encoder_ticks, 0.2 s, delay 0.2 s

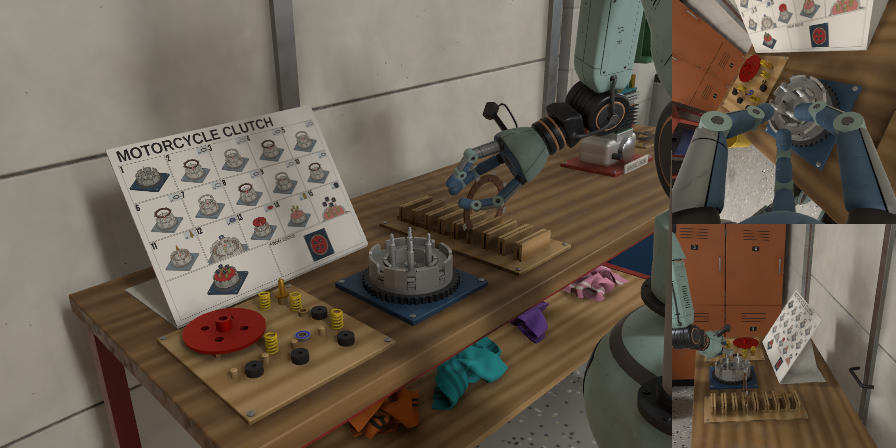R joints 42 30 130 77 68 -3, 392 -74 1001, 51 71 -48, 1 -57 -82, 26, tips 0 -21 146, 18 11 146, -18 10 146. Torso joints 306. Base. Camera -214 694 1334, 72 -59 -37, -65 -75 -6
2527,2387,3522,2923,2816,2015,26,0,-21,146,18,11,146,-18,10,146,306,0,0,2048

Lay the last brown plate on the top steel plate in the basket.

2516,2374,3345,2717,2872,1901,26,0,-21,146,18,11,146,-18,11,147,306,0,0,2048
